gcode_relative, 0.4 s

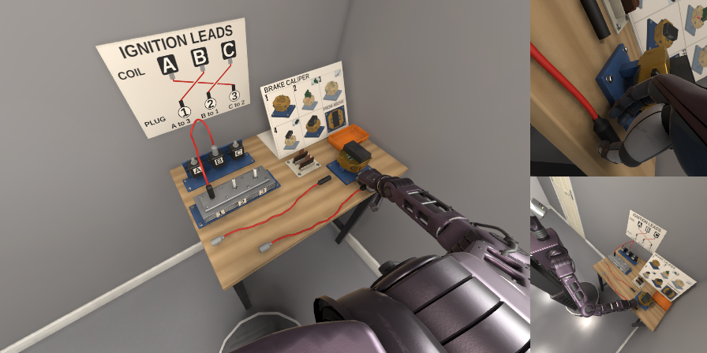R 403 -569 26, 13 -42 -90, 99 14 8, 27, tips 13 20 104, 20 59 105, 5 59 105, -8 34 55, -18 33 50. Base. Head -23 51. Camera 119 -34 676, 57 -25 -78, -40 -92 0

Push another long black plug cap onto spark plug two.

G91 G1 X0.6 Y-2.7 Z-8.0 A0.0 B0.0 C0.0 S17.0
M100 (thumb) 0.1 3.4 0.0
M100 (index) 0.0 -2.3 0.0
M100 (middle) -0.1 -4.6 0.0
